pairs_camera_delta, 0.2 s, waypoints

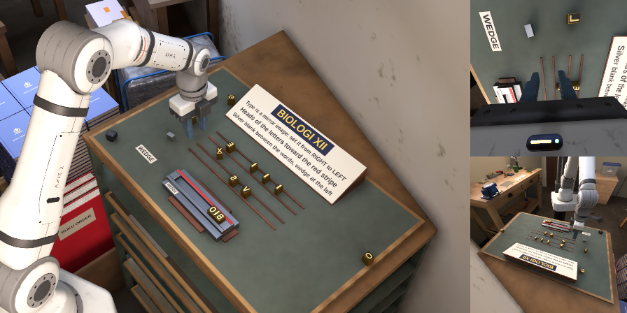R -97 -67 1407, 0 67 75, 75 -49 44, 32. Camera 1092, 0 -67 -75

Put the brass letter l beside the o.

position x=-12 y=-42 z=+42 rotation rx=+0.0 ry=-0.2 rz=-0.3
